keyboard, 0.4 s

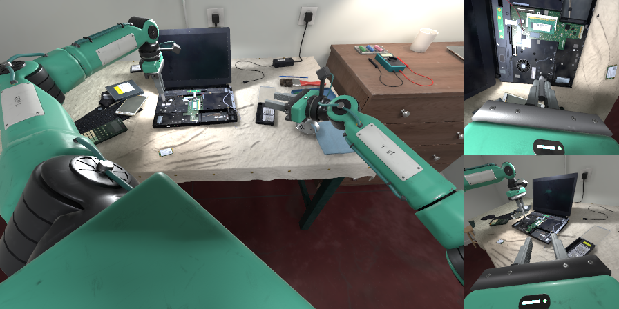R 127 389 554, -72 26 64, 67 0 75, 40. L -278 466 736, 2 100 -1, 3 -1 -100, 12. Camera 578, 0 76 65, 100 0 0

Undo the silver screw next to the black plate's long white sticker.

L> s2 i1 e52 x11
